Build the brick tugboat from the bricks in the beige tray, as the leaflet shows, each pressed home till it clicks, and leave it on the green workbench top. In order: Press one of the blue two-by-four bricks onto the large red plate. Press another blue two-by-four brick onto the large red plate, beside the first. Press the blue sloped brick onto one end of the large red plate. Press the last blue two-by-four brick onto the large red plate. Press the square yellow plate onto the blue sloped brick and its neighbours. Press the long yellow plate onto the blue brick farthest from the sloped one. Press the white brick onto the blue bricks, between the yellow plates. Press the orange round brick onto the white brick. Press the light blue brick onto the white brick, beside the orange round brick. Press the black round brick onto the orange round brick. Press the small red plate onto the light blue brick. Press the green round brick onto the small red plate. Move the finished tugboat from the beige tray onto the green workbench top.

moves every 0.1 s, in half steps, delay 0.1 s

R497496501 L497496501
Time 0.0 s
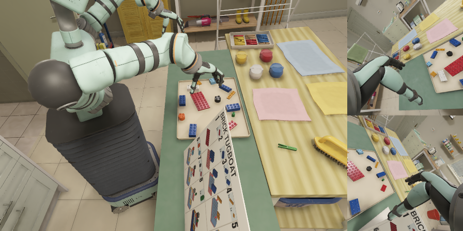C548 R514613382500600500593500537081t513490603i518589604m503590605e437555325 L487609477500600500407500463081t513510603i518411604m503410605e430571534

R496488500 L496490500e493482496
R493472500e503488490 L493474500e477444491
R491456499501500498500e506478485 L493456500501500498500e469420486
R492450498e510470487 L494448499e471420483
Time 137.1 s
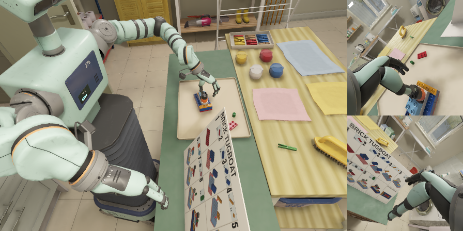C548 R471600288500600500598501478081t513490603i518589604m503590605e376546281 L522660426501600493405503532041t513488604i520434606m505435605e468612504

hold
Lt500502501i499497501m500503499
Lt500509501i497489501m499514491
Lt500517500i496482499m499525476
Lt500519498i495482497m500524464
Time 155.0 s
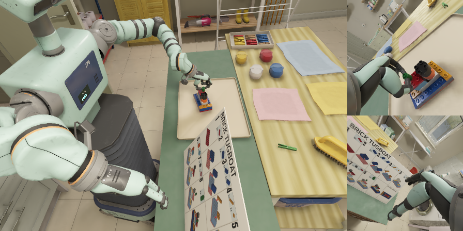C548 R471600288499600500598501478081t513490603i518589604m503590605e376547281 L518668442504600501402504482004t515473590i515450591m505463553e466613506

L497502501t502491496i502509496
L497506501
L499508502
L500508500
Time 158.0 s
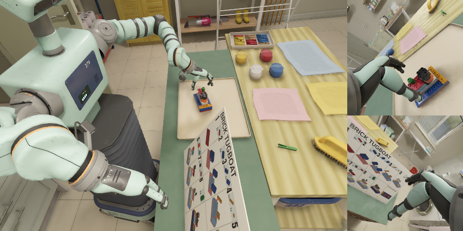C548 R471600288499600500598501478081t513490603i518589604m503590605e376547281 L516659438504600501402504482081t514509604i519413605m505418606e468610505

hold
Lt499495501i500502501m500502500
L498504499t499489501i500507501m500510500
L500514500499500502500t499486501i500512501m500511500
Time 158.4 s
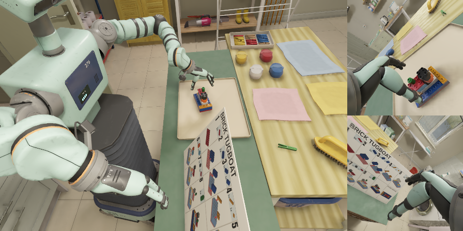C548 R471600288499600500598501478081t513490603i518589604m503590605e376547281 L516659438504600501402504482081t513507604i520413605m505414605e468610505

L499520502499500506500t500494500i501511500m500510500
L499522502499500506500t500496500i501503500m500505500
L499516502t500497500i500502500m500503500
L499506502t500494500i499500500
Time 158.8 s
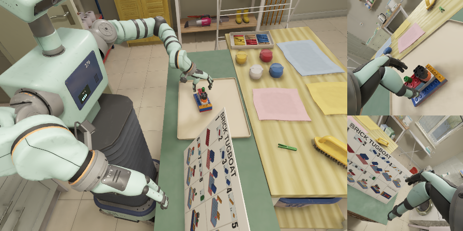C548 R471600288499600500598501478081t513490603i518589604m503590605e376547281 L516664438500600500402500482060t513497605i520424606m505425606e468612504

Lt500499500i500498500
L498498499t500499500i500499500
Lt500492500i500503500m500505499
L497498501t500501500i500498500m500501500
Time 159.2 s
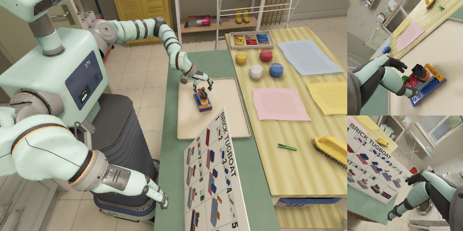C548 R471600288499600500598501478081t513490603i518589604m503590605e376547281 L517665438500600500402500482057t513494605i520424606m505426605e468613504

Li500502499
hold
Lm500499500
hold
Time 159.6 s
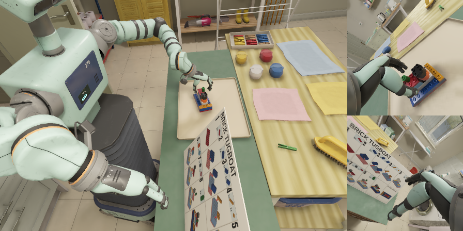C548 R471600288499600500598501478081t513490603i518589604m503590605e376547281 L516665438500600500402500482055t513495605i520426605m505427605e468613504

Lt500499500i500502500m500502500
L499504502t500496500i500505500m500505500
L499514502500498500500
L499522502t500498500i500502501m500501500
L497526501t501490499i500506500m500505499
